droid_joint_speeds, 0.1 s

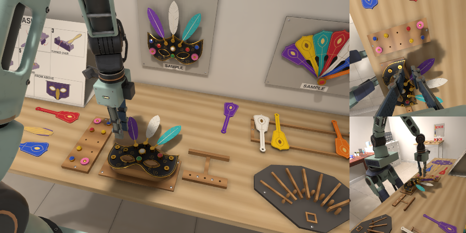R joints 16 34 22 119 -25 31 -64, 446 18 91, 0 0 -100, 100 -2 0, 23. Torso joints 362. Camera -31 -232 615, 73 14 -67, 21 -98 3

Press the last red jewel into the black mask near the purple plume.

[-0.55, 0.25, -0.05, -0.35, -0.02, 0.11, 0.44, 0.83, 0.000]
